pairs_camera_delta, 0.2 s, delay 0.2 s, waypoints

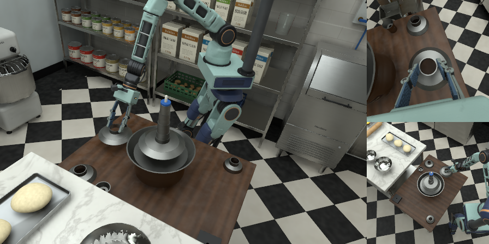R -311 16 1180, -36 93 12, -88 -38 30, 54. Base. Camera 866, 12 -79 -60

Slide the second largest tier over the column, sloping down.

position x=+38 y=-67 z=-73 rotation rx=-0.4 ry=-0.3 rz=+0.2 grip=-14 | base forward=+0 left=+0 turn_left=+0.0
